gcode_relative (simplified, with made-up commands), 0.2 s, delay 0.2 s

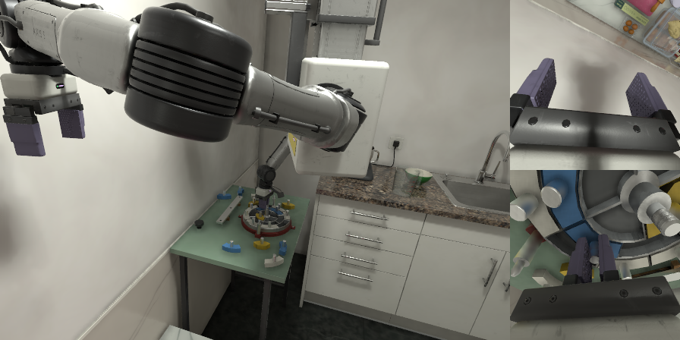R 139 -488 878, 0 0 -100, 50 86 0, 13. L 525 358 1427, 0 0 -100, 0 100 0, 94. Base. Camera 183 814 1572, 1 -93 -36, -100 -3 6

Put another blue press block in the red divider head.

T1 G91 G1 X1.3 Y-0.7 Z4.4 A0.0 B0.0 C0.0 S27.8
